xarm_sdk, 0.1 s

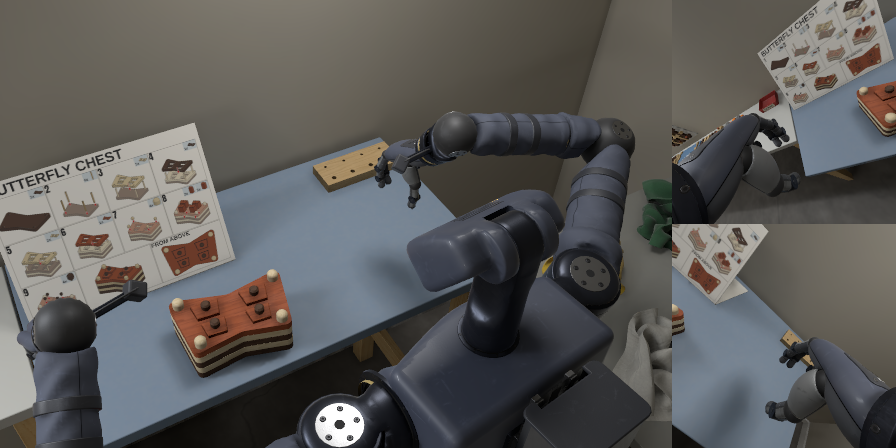R 466 -199 216, 1 0 -100, 100 4 1, 63, tips 15 8 124, 24 85 126, 6 86 126, -10 40 66, -22 39 59. L 420 450 252, 0 0 -100, -100 -10 0, 50, tips 15 -14 124, 23 -79 126, 6 -80 125, -10 -41 66, -21 -40 59. Base. Camera -297 500 1147, 57 -42 -71, -58 -81 1
right.set_servo_cartesian([466.4, -198.7, 215.8, 179.7, 0.0, 92.2])
right.set_gripper_position(555)
right.move_thumb(15.5, 7.6, 124.2)
right.move_index(23.7, 85.0, 125.8)
right.move_middle(6.5, 85.5, 125.7)
right.move_ring(-9.9, 40.0, 65.7)
right.move_little(-21.6, 39.4, 59.1)
left.set_servo_cartesian([420.1, 449.7, 252.3, 179.9, -0.1, -84.3])
left.set_gripper_position(442)
left.move_thumb(15.0, -14.4, 124.3)
left.move_index(23.4, -79.0, 125.5)
left.move_middle(5.9, -79.7, 125.0)
left.move_ring(-10.1, -40.7, 65.9)
left.move_little(-21.2, -39.5, 59.1)
base.move(0.0, 0.0, 0.0)

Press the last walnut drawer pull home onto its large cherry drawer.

right.set_servo_cartesian([455.7, -251.6, 223.7, 179.7, 0.0, 90.7])
right.set_gripper_position(554)
right.move_thumb(15.4, 7.9, 124.2)
right.move_index(23.7, 85.2, 125.8)
right.move_middle(6.5, 85.6, 125.7)
right.move_ring(-9.9, 40.0, 65.8)
right.move_little(-21.5, 39.3, 59.2)
left.set_servo_cartesian([420.2, 450.0, 252.1, 180.0, 0.0, -84.4])
left.move_thumb(14.9, -14.7, 124.3)
left.move_index(23.4, -79.2, 125.5)
left.move_middle(5.9, -79.8, 124.9)
left.move_ring(-10.2, -40.7, 65.9)
left.move_little(-20.9, -39.7, 59.2)
